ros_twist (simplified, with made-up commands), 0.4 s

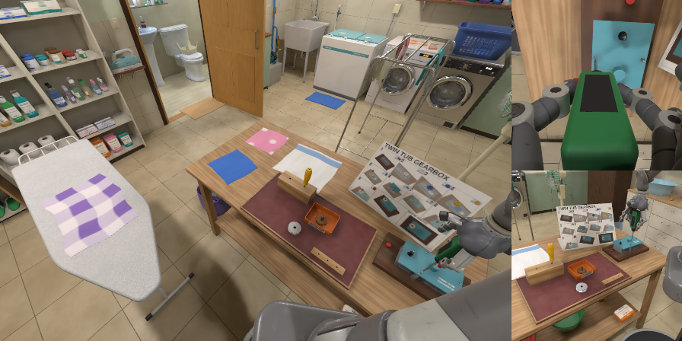R 377 -376 1032, 2 2 -100, 84 -54 1, 35, tips 0 -30 175, 30 95 176, 0 28 177, -30 102 174. Base. Camera 20 169 1680, 69 11 -71, 16 -99 0

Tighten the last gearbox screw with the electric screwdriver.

twist: {linear: {x: 0.000, y: 0.000, z: -0.041}, angular: {x: -0.01, y: 0.00, z: 0.00}}
gripper: {position: 0.020}
thumb: {thumb_x: 0.000, thumb_y: 0.000, thumb_z: 0.000}
index: {index_x: 0.000, index_y: 0.000, index_z: 0.000}
middle: {middle_x: 0.000, middle_y: 0.000, middle_z: 0.000}
ring: {ring_x: 0.000, ring_y: 0.000, ring_z: 0.000}
cmd_vel: {linear: {x: 0.000, y: 0.000}, angular: {z: 0.000}}
